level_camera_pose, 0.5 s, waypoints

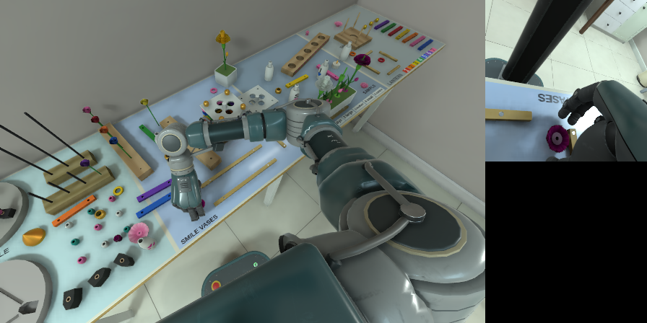R -134 593 190, 0 100 0, 16 0 -99, 49, tips 15 12 125, 24 76 126, 6 76 125, -9 40 66, -22 39 60. Base. Head -26 60. Camera 618, 0 87 49, 100 0 0
R466648297500600500516500401049t500500500i500500500m500500500r500500500l500500500 B500500500 E500500

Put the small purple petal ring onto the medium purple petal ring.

R466649297500600500516500401030t500509500i500488500m500490500
